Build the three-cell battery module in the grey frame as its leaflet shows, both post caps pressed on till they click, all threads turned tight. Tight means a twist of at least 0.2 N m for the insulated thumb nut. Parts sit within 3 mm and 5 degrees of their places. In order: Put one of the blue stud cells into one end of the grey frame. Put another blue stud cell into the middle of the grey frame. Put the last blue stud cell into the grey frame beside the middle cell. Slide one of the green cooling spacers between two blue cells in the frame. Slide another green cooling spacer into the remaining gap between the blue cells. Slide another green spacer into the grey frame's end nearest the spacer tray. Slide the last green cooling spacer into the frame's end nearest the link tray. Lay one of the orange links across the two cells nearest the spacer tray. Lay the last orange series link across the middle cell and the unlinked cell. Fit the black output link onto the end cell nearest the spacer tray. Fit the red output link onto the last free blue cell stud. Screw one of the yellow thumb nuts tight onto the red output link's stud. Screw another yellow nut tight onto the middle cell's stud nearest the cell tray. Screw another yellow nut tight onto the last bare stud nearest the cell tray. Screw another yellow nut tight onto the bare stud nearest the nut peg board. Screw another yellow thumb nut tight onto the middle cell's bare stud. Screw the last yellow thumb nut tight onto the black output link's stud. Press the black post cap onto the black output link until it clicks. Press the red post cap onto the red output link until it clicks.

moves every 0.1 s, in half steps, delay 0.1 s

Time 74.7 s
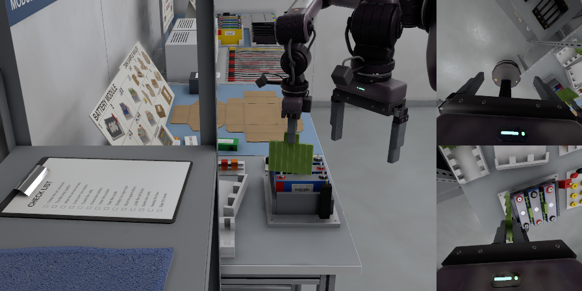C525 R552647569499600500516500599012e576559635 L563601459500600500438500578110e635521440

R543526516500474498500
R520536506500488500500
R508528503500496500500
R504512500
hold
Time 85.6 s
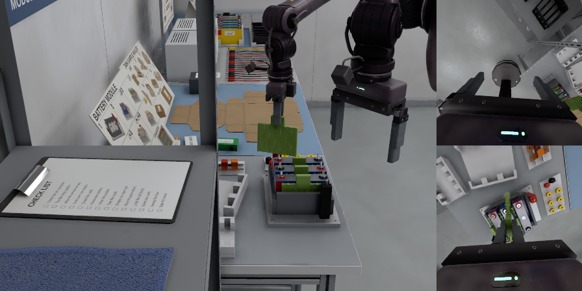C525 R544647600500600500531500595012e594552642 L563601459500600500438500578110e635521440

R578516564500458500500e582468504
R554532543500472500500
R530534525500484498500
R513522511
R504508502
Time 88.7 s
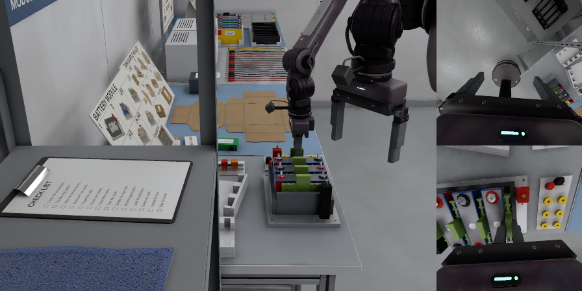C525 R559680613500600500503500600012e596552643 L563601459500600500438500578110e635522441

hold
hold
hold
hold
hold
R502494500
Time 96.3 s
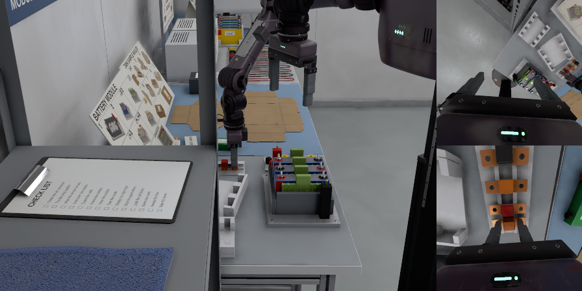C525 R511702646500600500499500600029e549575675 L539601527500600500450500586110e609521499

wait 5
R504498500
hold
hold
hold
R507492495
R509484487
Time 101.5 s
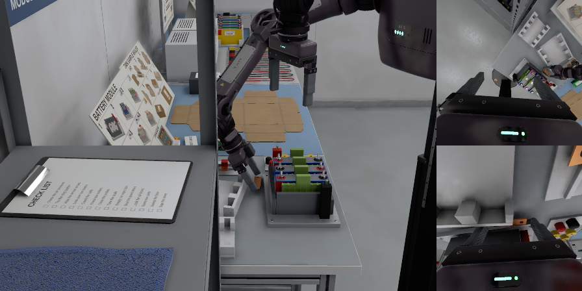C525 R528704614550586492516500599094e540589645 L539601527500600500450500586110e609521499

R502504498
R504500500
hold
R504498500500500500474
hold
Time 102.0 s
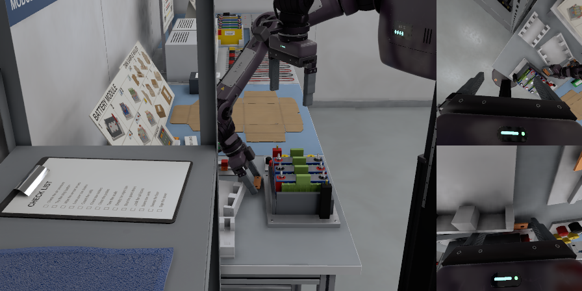C525 R528706614549587492516500599094e540590643 L540601527500600500450500586110e609521499

hold
hold
hold
hold
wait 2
R504490500
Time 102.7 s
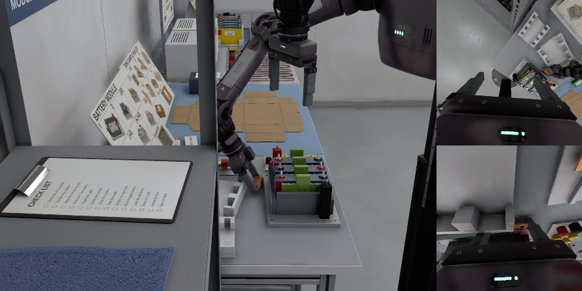C525 R528706614550586492515500599077e540591643 L539601527500600500450500586110e609521499

R504480500
R504462500
R504446504
R505444529502500504500
R506452557501498510500
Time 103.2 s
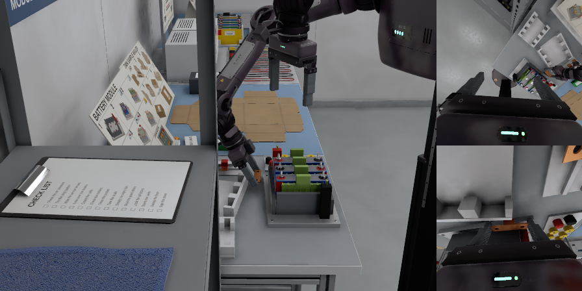C525 R528697615549587492515500599077e540583653 L539601527500600500450500586110e609521499

R508464581501496514500
R509474591502496518500
R514482588504496522500
R516486578503496526500
R519490574503498530500
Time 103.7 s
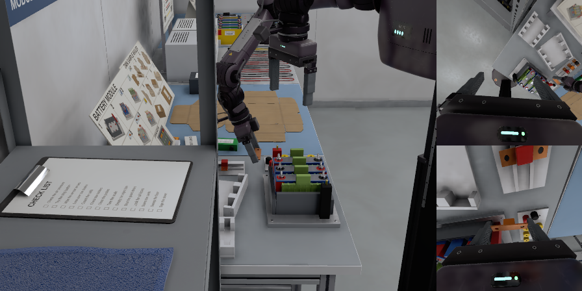C525 R530690636535593496512500599077e548574674 L540601527500600500450500586110e609521499

R521492572505498535500
R523494569504498537500
R528494565504498539500
R531496557502498538500
R533498551502498536500
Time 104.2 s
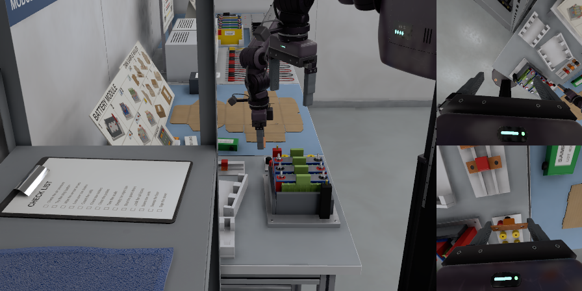C525 R535688656503600500510500599077e566562693 L540601527500600500450500586110e609521499

R536500548502498538500e554466527
R538502546502498538500e546474521
R540504544502498538500
R542506542502496538500
R540508538504496537500
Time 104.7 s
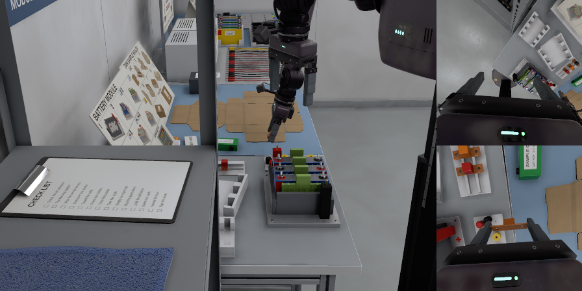C525 R544689669467595502508500600077e580554700 L540601527500600500450500586110e609521499

R537508534504496537500
R537510528502496536500
R538512520502496536500e444618454
R537514514501498534500e476628457
R535514507499500526500e499608468
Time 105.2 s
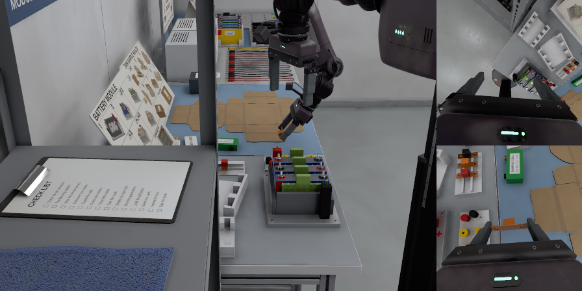C525 R555691679436577504505499600077e567577691 L539601527500600500450500586110e609521499

R522510500500498518500e508570479
R515512493499498512500e523544494
R517512492499500510500e543528512
R514508499501500510500e556516524
R512508501499498512500e558512524
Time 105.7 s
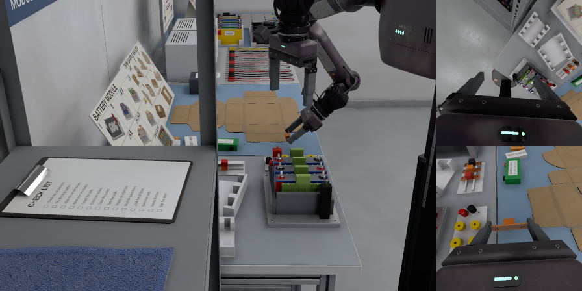C525 R560695679425566503505500600077e576589691 L540601527500600500450500586110e609521499

R512506503499498512500e558512520
R514508505501500514500e571518517
R518514506502500520500e595530511
R523516508502500520500e600536502
R519510508503500514500e569526497
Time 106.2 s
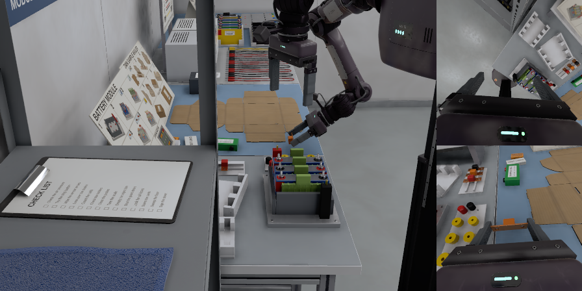C525 R563698681417556502503501600077e593594695 L539601527500600500450500586110e608521499

R510504503501500508500e533514495
hold
hold
hold
hold
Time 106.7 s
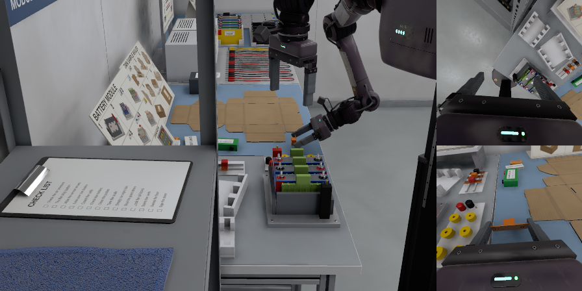C525 R565699682414550503503500600077e603598694 L539601527500600500450500586110e608521499

R504502498
R504508498
R502516500e518510496
R502518500e523512494
R504516500e519510494
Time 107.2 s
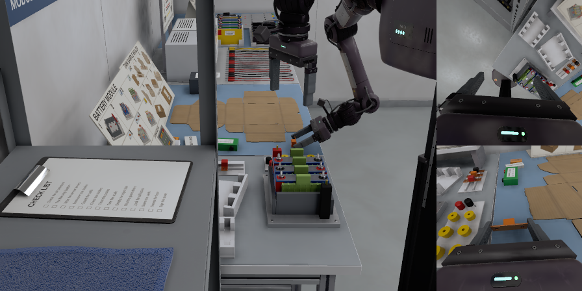C525 R565702682413550503503500600077e605599693 L540601527500600500450500586110e608521499

R502512498e515508495
R504508498e510506497
R502502498500500500513e508502499
R504502498500500500500
hold
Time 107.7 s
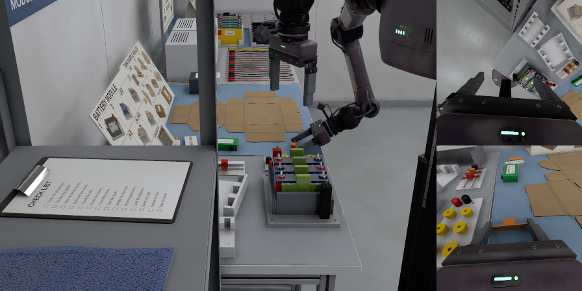C525 R565705682413550503503500600077e609601692 L540601527500600500450500586110e608521499

hold
R500500500
hold
hold
hold
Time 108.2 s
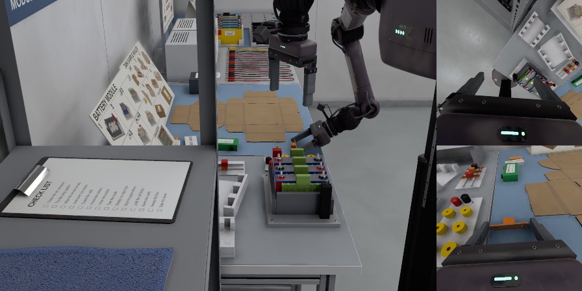C525 R565705682413550503503500600090e609601692 L540601527500600500450500586110e608521499

R504492500
R502484500500500496460
R502470500499500490460
R502458500500500484460
R502460500498500476500
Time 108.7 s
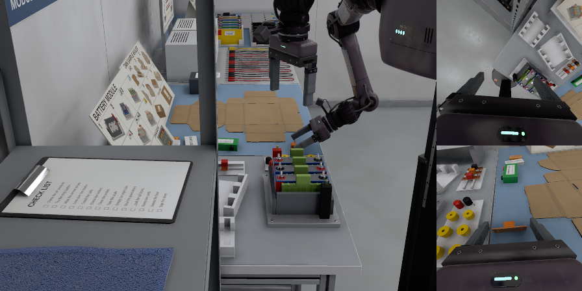C525 R565700682416555503504500600090e606596695 L540601527500600500450500586110e608521499

R500468498497500466500
R500478496498498456462
R502484496499498450500
R502488500497500445500
R502490500497500445500
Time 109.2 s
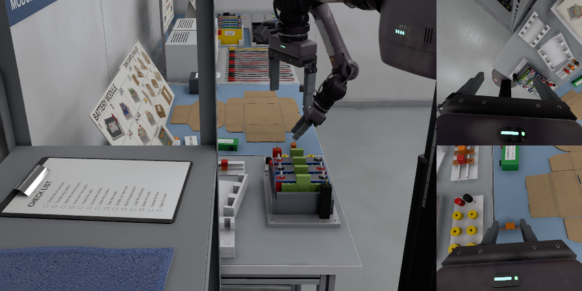C525 R565694681444583501503500600039e580572699 L539601527500600500450500586110e608521499

R502494500499500448500
R504496500499500448500
R504498502499500448500
R502500504499500448500
R500500502499502450500
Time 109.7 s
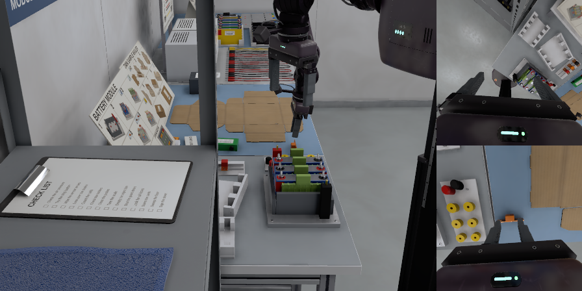C525 R566693682495600500502500600037e558549686 L540601527500600500450500586110e609521499

R498502502499502450500
R496504502499500450500
R496504500499500454500
R496504500498502462500
R497502506501504468500e587622551
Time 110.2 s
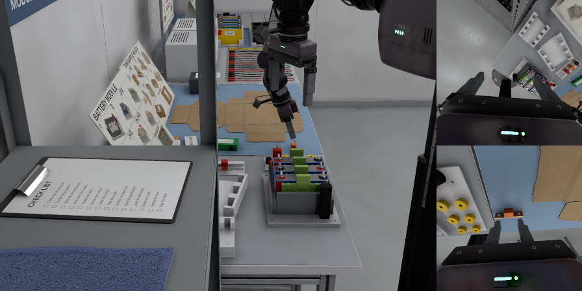C525 R564695682538593499502500600037e564559692 L539601527500600500450500586110e609521499

R506498505501504474500e579620532
R511498489496500482500
hold
R502498496500500498500
hold
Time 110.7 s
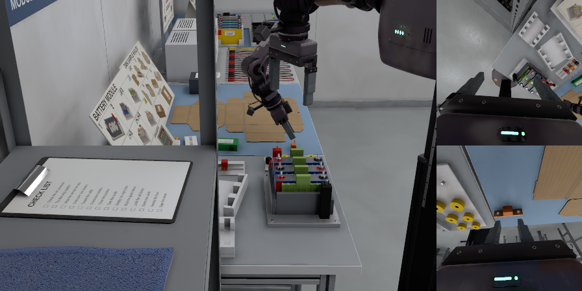C525 R565694682549587498503500600037e574575696 L540601527500600500450500586110e609521499

hold
hold
hold
hold
R506498501
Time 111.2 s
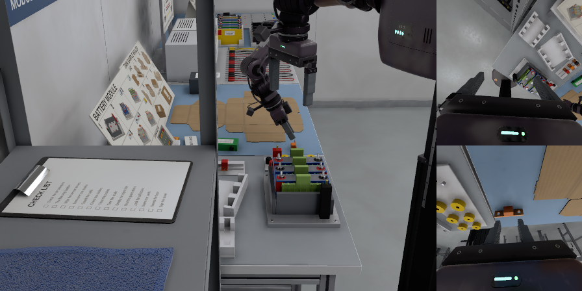C525 R565695682550587498503500600037e574576695 L540601527500600500450500586110e609521499

hold
hold
hold
R504502498500500498500
R506506499501498494500
R506516499501498490500
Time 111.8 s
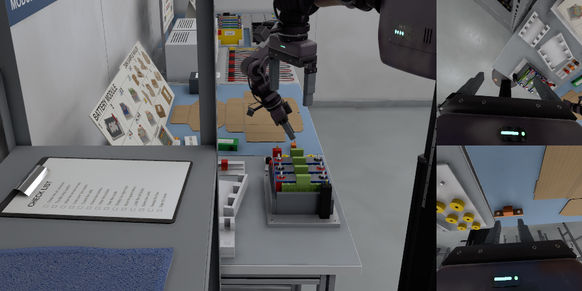C525 R565695682550586498504500600037e574577695 L540601527500600500450500586110e609521499

R504524498499500488500e493564471
R504528496499500486500e482560462
R502528498499500488500e478554460
R502524498501500492500e481542466
R502518498500500496500e484528474
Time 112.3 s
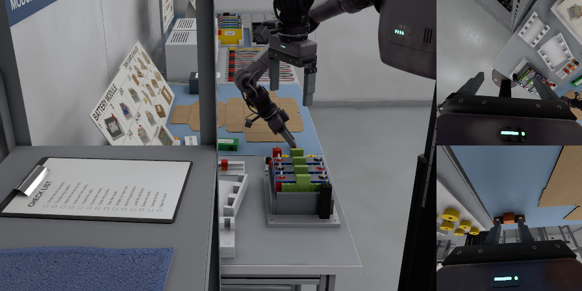C525 R565703682561580498503500600037e571593686 L539601527500600500450500586110e609521499

R504512500e490516483
R504506500e493508489
R504502500
hold
hold
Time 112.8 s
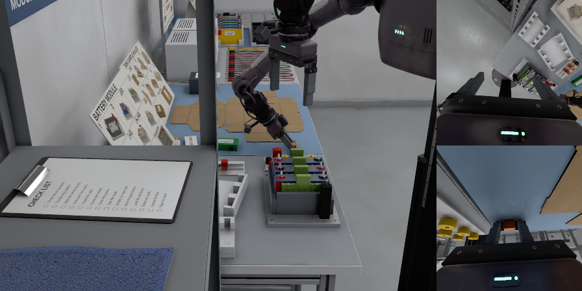C525 R565706682562579498503500600037e570595684 L540601527500600500450500586110e609521499

R502498498500500500477
hold
R504498500
hold
hold
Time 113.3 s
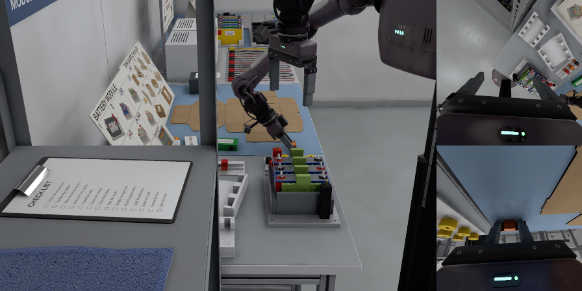C525 R565706682562579498503500600030e570595684 L540601527500600500450500586110e609521499

hold
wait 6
R502498496
hold
hold
hold
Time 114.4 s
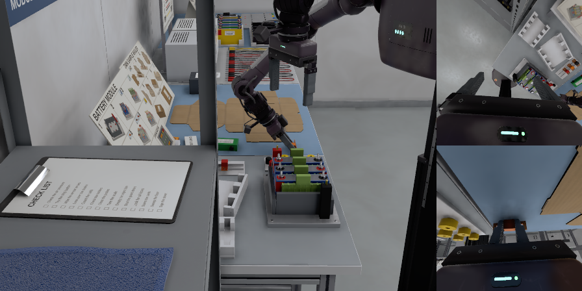C525 R565706682562579498503500600024e570595684 L540601527500600500450500586110e609521499

R504492498e492488501
R504482500502500502500e491474511
R502464500501500508500e501448530
R500452500501500514500e500424538
R488452497500500520500e499410534
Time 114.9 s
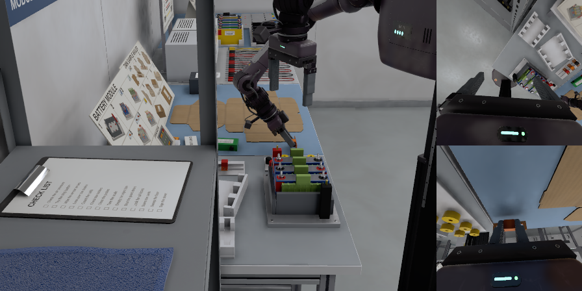C525 R565699682557582499503499600024e569583690 L539601527500600500450500586110e609521499

R475458491499500528500
R455466484500498536500
R438474476500498540500
R432480473500498542500
R434486473500498544500
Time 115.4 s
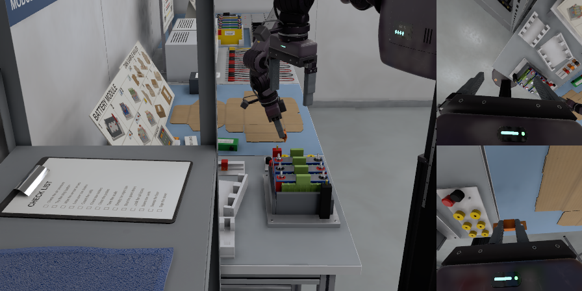C525 R551691677526596500501500600024e566558693 L539601527500600500450500586110e609521499

R440490474500498544500
R448492475500498542500
R453492471500498542500
R453494465500496542500
R453496463500496542500
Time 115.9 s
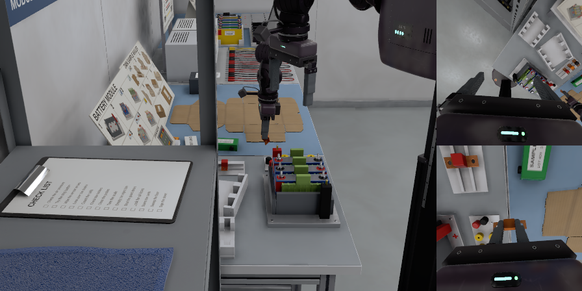C525 R535689669486599500499500600024e565550691 L540601527500600500450500586110e609521499

R456498461500496542500
R458498460500496542500
R458498460498496542500
R460500460498496540500
R460506458498496540500
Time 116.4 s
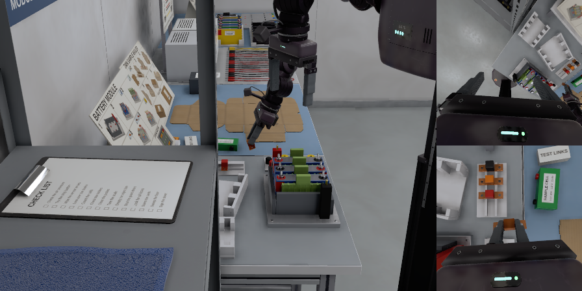C525 R523689658449586497495500600024e567560693 L540601527500600500450500586110e609521499

R460516456498496540500
R462524456498496538500
R470524461499498534500
R477522466499498528500e542594486
R486514477500498518500
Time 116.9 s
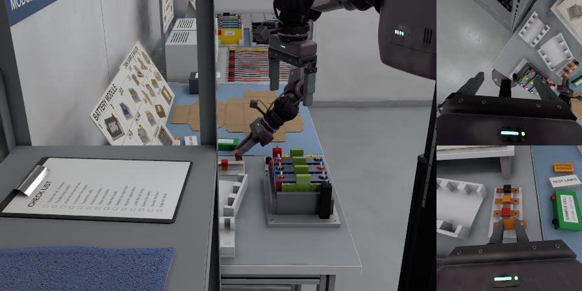C525 R512695647424565495493500600024e577586693 L539601527500600500450500586110e609521499

R497506488499498508500
R499500494
hold
hold
hold
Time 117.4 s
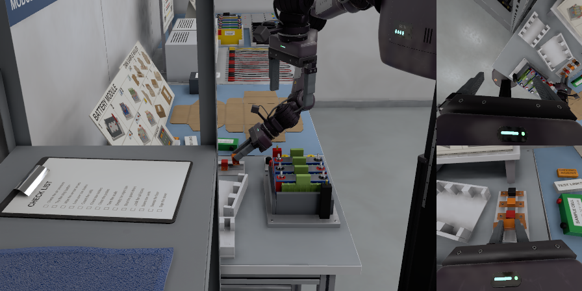C525 R511696645422563494492500600024e578590692 L539601527500600500450500586110e609521499

R506506501
R510512503502500500500
R508516501
R504516500
R502514498
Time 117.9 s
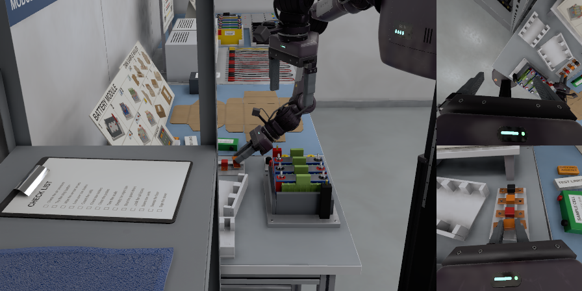C525 R512699646422563494492500600024e579592691 L540601527500600500450500586110e609521499

R502510500
R504506500
R504502500500500500511
hold
hold
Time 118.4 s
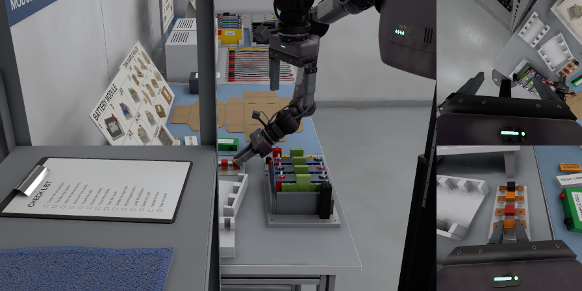C525 R512701646422562494492500600024e580594690 L540601527500600500450500586110e609521499

hold
hold
hold
R502496498500500496500
R502492498501500492500
R502482500502500484500
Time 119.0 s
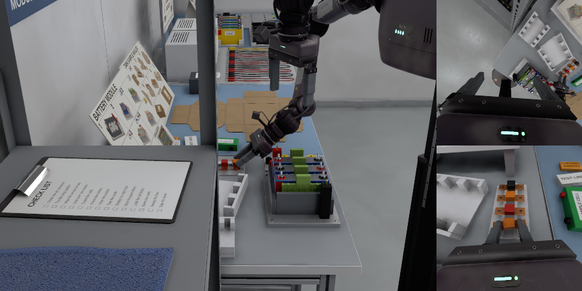C525 R512701646424564494492500600035e579593691 L540601527500600500450500586110e609521499

R502472500503500474500
R500468498502500462500
R500468496502500454500
R502466498505500450500
R504468500505500448500
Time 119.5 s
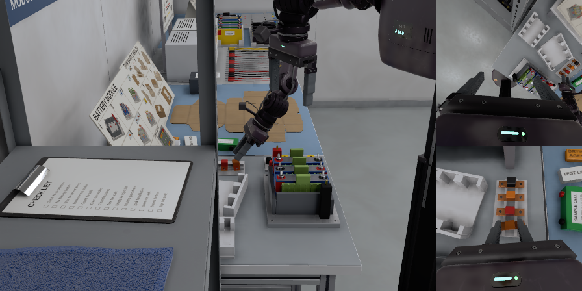C525 R512694645448585496492500600035e569574693 L539601527500600500450500586110e609521499

R504472502505500448500
R502478504505500448500
R502484502502500454500
R504488498502500462500
R506492497501500474500
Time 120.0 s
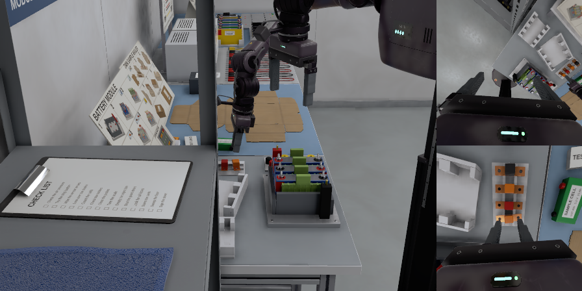C525 R512689646487599499491499600035e566578690 L540601527500600500450500586110e609521499

R507496495501500486500
hold
hold
hold
R502498500
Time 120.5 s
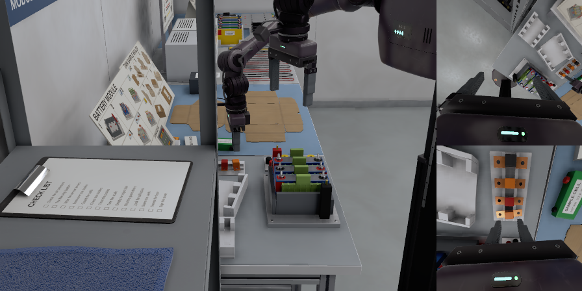C525 R513688646500600500491499600035e564584686 L540601527500600500450500586110e609521498

hold
hold
R502498500
hold
R502498500
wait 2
